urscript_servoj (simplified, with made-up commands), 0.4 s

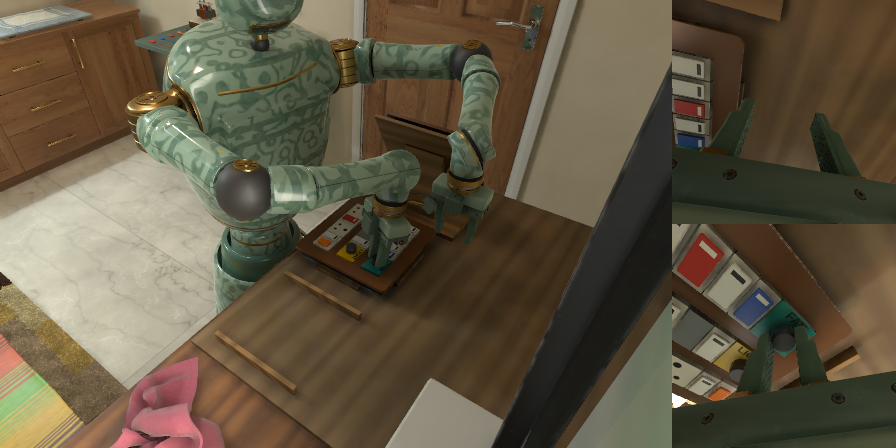R joints 106 5 -101 88 -120 105 156, 478 9 78, -4 -13 -99, 95 -30 0, 22. L joints 114 32 -107 92 -110 94 -47, 556 160 112, 0 0 -100, 98 22 0, 57. Torso joints 216. Base. Camera 943 -507 740, -58 50 -64, 66 75 -1
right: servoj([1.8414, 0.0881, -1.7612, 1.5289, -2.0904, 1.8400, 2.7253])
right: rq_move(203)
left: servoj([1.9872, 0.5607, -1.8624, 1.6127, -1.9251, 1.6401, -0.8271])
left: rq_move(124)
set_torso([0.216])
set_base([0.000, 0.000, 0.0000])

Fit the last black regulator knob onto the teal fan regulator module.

right: servoj([1.8176, 0.0828, -1.7726, 1.5138, -2.1020, 1.8218, 2.7278])
right: rq_move(255)
left: servoj([1.9859, 0.5584, -1.8628, 1.6048, -1.9231, 1.6402, -0.8330])
